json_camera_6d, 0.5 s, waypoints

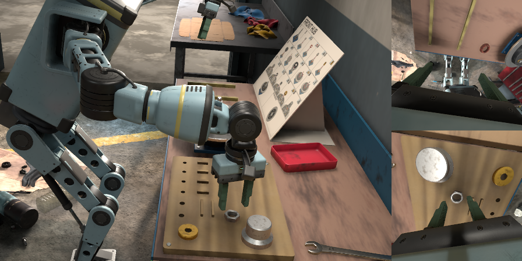R 88 166 1048, -7 89 44, -94 9 -33, 47. L 25 -361 1721, -30 94 16, 8 19 -98, 110. Base. Camera 654, 7 -89 -45
{"right": {"position": [0.088, 0.166, 1.048], "rotation": [0.336, 0.441, -0.832, -0.939, 0.091, -0.331], "gripper": 0.047}, "left": {"position": [0.025, -0.361, 1.721], "rotation": [0.950, 0.282, 0.135, 0.082, 0.193, -0.978], "gripper": 0.110}, "base": [0.000, 0.000, 0.000]}

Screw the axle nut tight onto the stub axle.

{"right": {"position": [0.087, 0.193, 1.061], "rotation": [0.383, 0.436, -0.814, -0.921, 0.113, -0.373], "gripper": 0.045}, "left": {"position": [0.025, -0.360, 1.721], "rotation": [0.950, 0.282, 0.135, 0.082, 0.193, -0.978], "gripper": 0.110}, "base": [0.000, 0.000, 0.000]}
